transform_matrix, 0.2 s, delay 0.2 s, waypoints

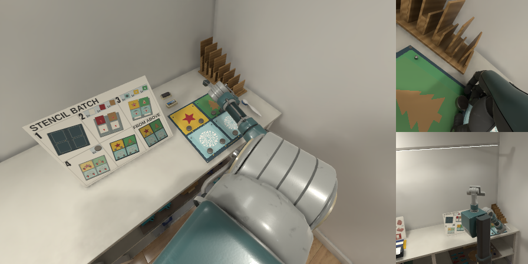R 364 -607 2, 1 -1 -100, -16 -99 1, 26, tips 16 19 106, 16 75 107, 6 44 74, -10 40 66, -21 39 59. Base. Head -49 57. Camera 97 -57 674, 36 -41 -84, -76 -66 0
matrix: 0.987 -0.161 0.006 0.364 -0.161 -0.987 -0.009 -0.607 0.008 0.008 -1.000 0.002; gripper: 0.026; thumb: 0.016 0.019 0.106; index: 0.016 0.075 0.107; middle: 0.006 0.044 0.074; ring: -0.010 0.040 0.066; little: -0.021 0.039 0.059
base: 0.000 0.000 0.000
head: -0.856 0.993

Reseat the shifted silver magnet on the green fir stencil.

matrix: 0.988 -0.156 0.005 0.364 -0.156 -0.988 -0.007 -0.607 0.006 0.006 -1.000 -0.001; gripper: 0.017; thumb: 0.016 0.024 0.106; index: 0.017 0.068 0.107; little: -0.021 0.040 0.059
base: 0.000 -0.001 0.000
head: -0.865 0.993
